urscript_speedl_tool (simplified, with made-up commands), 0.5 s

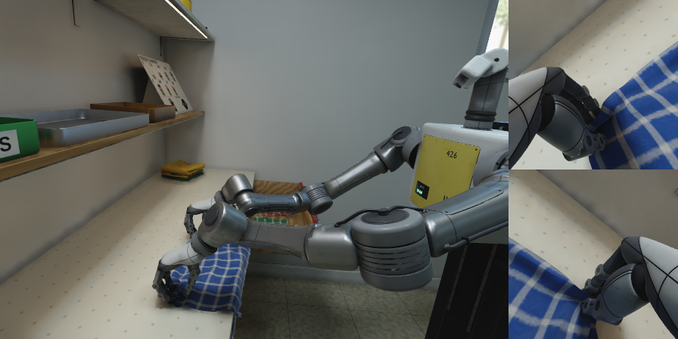R -179 487 888, -21 98 1, -98 -21 4, 0, tips 16 36 134, 25 51 135, 7 54 137, -12 52 131. L -156 487 601, 0 100 0, 100 0 -4, 24, tips 15 -31 134, 26 -71 137, 7 -70 136, -11 -70 132. Base. Camera 1313, 2 26 97, 100 -7 0

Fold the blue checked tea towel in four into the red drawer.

right: speedl(in_tool([0.000, 0.000, 0.000, 0.00, 0.00, 0.00]), a=5)
right: rq_move(255)
right: set_thumb([0.000, 0.000, 0.000])
right: set_index([0.000, 0.000, 0.000])
right: set_middle([0.000, 0.000, 0.000])
right: set_ring([0.000, 0.000, 0.000])
left: speedl(in_tool([0.000, -0.009, -0.021, 0.00, 0.00, 0.02]), a=5)
left: rq_move(146)
left: set_thumb([0.000, 0.000, 0.000])
left: set_index([-0.002, -0.005, -0.002])
left: set_middle([0.000, -0.008, -0.002])
left: set_ring([0.000, -0.002, 0.000])
set_base([0.000, 0.000, 0.000])
